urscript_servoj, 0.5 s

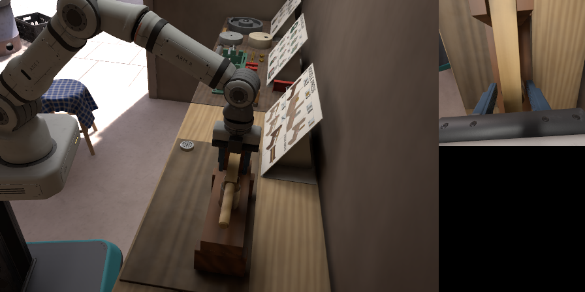R joints 21 39 75 0 66 -97, 651 -230 235, 0 -1 -100, 97 -24 0, 49. Torso joints 512. Base. Camera 508 -912 812, 12 80 -59, 99 -10 7
servoj([0.3692, 0.6738, 1.3054, -0.0062, 1.1602, -1.6944])
rq_move(141)
set_torso([0.512])
set_base([0.000, 0.000, 0.0000])

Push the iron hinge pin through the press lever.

servoj([0.3700, 0.6530, 1.2807, -0.0029, 1.2026, -1.6960])
rq_move(140)
